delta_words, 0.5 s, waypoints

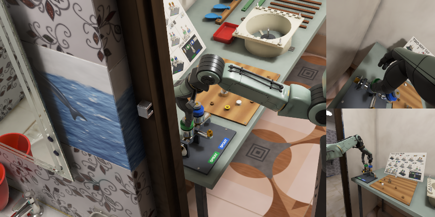R -84 1199 1224, 0 100 1, -84 0 54, 61, tips 20 15 149, 31 96 150, 8 96 150, -13 48 80. Camera 1347, -7 68 73, 99 10 0

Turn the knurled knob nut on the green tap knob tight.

R right 17 down 1 away 29 tipaway 0 close 2t500502500i501500500r500500500
